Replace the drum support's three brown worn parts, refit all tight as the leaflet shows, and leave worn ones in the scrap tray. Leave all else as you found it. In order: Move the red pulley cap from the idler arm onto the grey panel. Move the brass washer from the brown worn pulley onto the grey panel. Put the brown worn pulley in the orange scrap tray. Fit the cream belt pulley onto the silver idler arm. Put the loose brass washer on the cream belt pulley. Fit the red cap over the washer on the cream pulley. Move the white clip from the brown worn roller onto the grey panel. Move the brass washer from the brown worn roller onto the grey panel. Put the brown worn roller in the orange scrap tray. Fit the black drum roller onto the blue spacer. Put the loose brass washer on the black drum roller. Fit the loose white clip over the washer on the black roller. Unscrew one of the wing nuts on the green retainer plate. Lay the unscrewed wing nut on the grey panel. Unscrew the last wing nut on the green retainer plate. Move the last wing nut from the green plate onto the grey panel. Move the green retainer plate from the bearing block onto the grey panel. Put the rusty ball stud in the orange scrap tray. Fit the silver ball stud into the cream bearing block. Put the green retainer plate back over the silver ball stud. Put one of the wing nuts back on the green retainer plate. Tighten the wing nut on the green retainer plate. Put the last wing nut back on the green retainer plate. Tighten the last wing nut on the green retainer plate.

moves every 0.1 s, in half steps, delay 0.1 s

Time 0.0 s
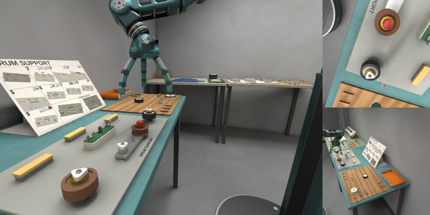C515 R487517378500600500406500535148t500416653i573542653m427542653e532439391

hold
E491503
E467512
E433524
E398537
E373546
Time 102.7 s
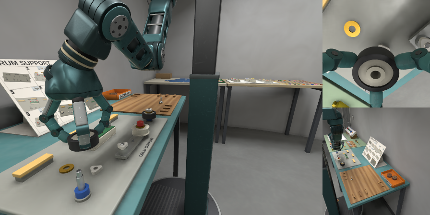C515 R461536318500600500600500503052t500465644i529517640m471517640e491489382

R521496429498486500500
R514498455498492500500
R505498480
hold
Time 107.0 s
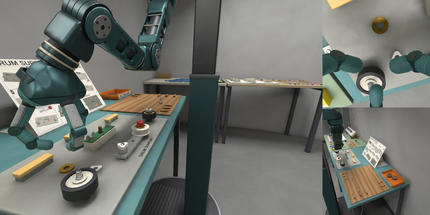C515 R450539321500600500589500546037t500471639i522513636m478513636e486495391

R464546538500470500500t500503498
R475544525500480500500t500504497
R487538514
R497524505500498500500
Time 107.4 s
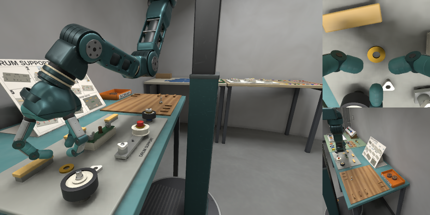C515 R445548326500600500581500559035t500473637i522513636m478513636e484499397

hold
hold
R500500500
R500502500
R500516500
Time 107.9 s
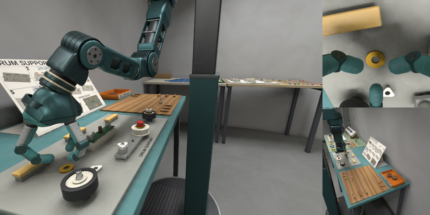C515 R445550326501600500581500559035t500473636i523513636m478513636e484499397

R501530498
R502530500
R500520500
R500516500
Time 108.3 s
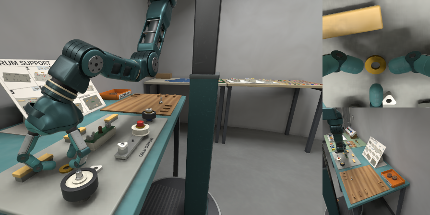C515 R445555326501600500581500559036t500473636i523513636m478513636e485500398

R500516500
R500510500
hold
hold
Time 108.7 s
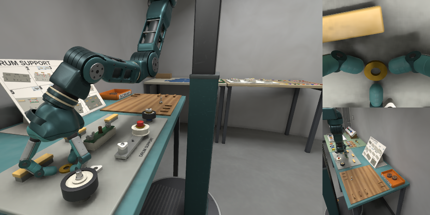C515 R445557326500600500581500559036t500473636i523513636m478513636e485500398

Rt500503500i498499500m502499500
Rt500505500i496498500m504498500
hold
Rt500504500i496498500m504498500
Rt500503500i496498500m504498500
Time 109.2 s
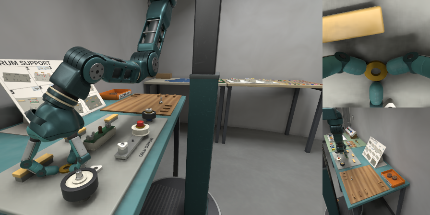C515 R445557326500600500581500559027t500478636i519511636m481511636e485500398

Rt500503500i496498500m504498500
Rt500504500i498499500m504497500
Rt500500499i498499499m502499499
Rt500502497i495497496m505497496
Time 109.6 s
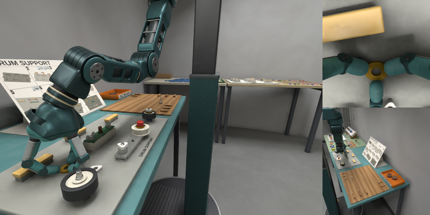C515 R445557326500600500581500559023t500480637i517510637m483510638e485500398

hold
R500500500t500503498i494497496m506497496
R500486500t500504498i494496496
R501470498t500505497i493496495m507496495
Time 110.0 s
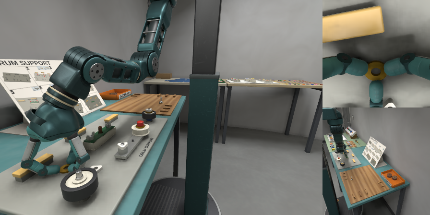C515 R445557326501600500581500559023t500479636i517510636m483510637e485500398

R512450489i492495495
R525438475t500506497m508495495
R541434459
R552442446i491495494m508495494
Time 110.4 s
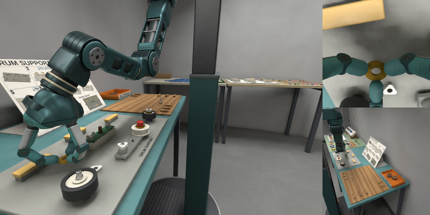C515 R448546323500600500581500559023t500480636i517510636m483510637e486497394

R561462437
R561482439
R551494450
R536496464
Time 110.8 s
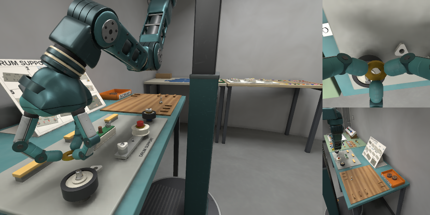C515 R460540311500600500581500559023t500480636i517510636m483510636e490490384

R518498483
hold
hold
R498510499
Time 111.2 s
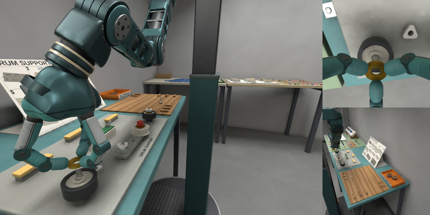C515 R464539307500600500581500559023t500480636i517510636m483510636e491489382

R498520499
R498524500
R500520500
R500518500
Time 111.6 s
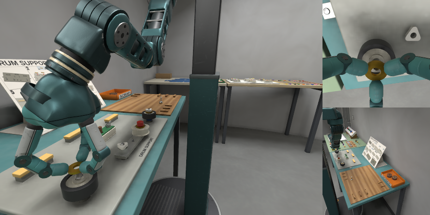C515 R463543307500600500581500559023t500480636i517510636m483510636e491489382

R500516500
R500514500
R500512502
R500508500
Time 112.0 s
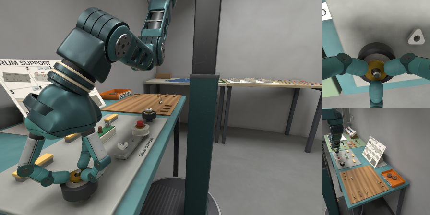C515 R464546307501600500581500559023t500480636i517510636m483510636e491489382

hold
hold
hold
R500502500t500503498i496497497m504497497
Rt500500499i499500500m501500500
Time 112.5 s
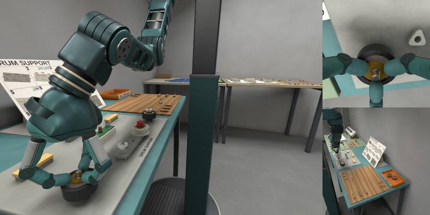C515 R464547307500600500581500559023t500480636i517510636m483510636e491489382

Rt500499500i501500500m499500500
R498500500t500498500i502501500m498501500
R498488500t500497500i503502500m497502500
R499472502t500497500i503502500m496502500
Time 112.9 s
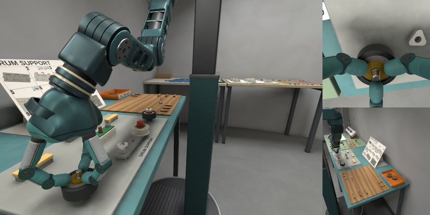C515 R463547307500600500581500559026t500478636i518511636m482510636e491489383

R501456512
R499454529
R498472558
R496498581
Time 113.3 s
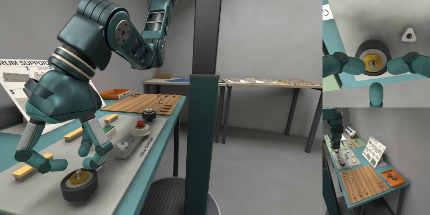C515 R463539311500600499581500559031t500476636i521512636m479512636e491493387

R496530575
R496550550
R500552523
R500544508
